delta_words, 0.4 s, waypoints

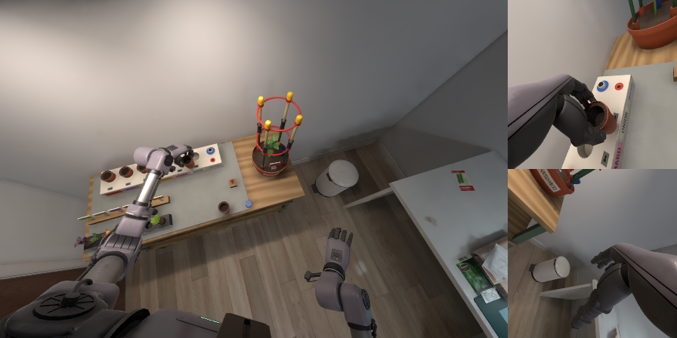R 333 753 -14, 55 83 12, 12 -21 97, 96, tips 15 -12 123, 26 105 124, 5 106 125, -16 106 122, -40 102 103. L -339 765 381, -1 100 1, -48 0 -88, 50, tips 15 -13 124, 23 -78 125, 5 -78 125, -13 -72 122, -36 -87 110. Base. Camera 923, 0 92 40, 100 0 0

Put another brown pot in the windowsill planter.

R right 0 tipaway 0 L left 72 down 3 away 34 tipaway 0 close 15t501488498i499508499m500505499r500499500l499499500 B500500500
